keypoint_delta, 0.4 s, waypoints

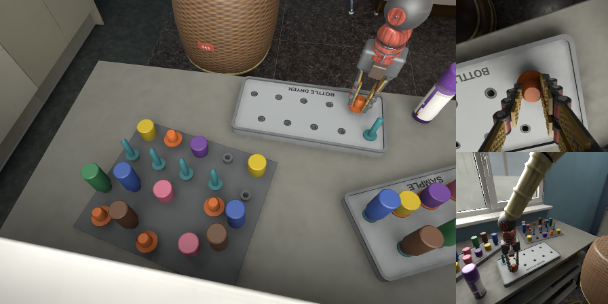R 341 651 540, 0 100 -1, 90 -1 -43, 27. Base. Camera 711, -4 86 51, 100 4 0

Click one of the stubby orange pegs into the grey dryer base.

R499517502505501498494501504 B500500500
